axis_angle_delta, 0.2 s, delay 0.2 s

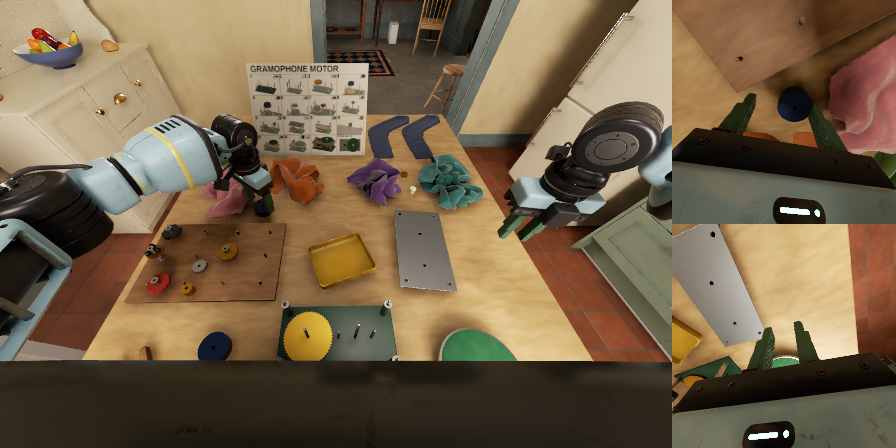R 442 -359 164, 0 -1 -100, -16 -99 1, 28. L 625 219 61, 0 0 -100, 62 79 0, 74. Base. Head 0 52. Camera 177 0 531, 62 0 -79, 0 -100 0

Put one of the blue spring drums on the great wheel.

right position: 0.0 0.0 0.0
left position: 2.3 0.9 -0.5; rotation: 0.00 -0.32 -0.95 1.6
base: 0.0 0.0 0.0
